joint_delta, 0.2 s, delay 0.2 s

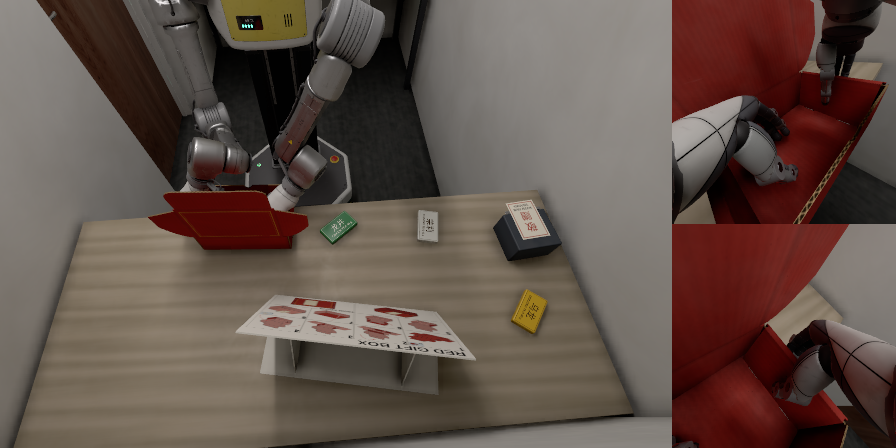R joints 21 -2 -14 101 -28 -115 81, 571 -220 42, 2 15 -99, 30 -94 -14, 31, tips 15 28 134, 24 74 134, 6 76 134, -11 74 131. L joints 102 16 -136 102 154 33 4, 566 -68 23, -15 -41 -90, -84 54 -11, 49, tips 13 -18 134, 25 -83 135, 6 -84 135, -11 -84 131. Torso joints 731. Base. Camera 1085 110 899, -48 4 -88, 9 100 -1

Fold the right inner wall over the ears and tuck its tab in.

R507484535504500499472481t501517496i500494499m500497500r500499500 L480497500492491516493504t499503500i500500500m500499500r500501500 T499 B500500500
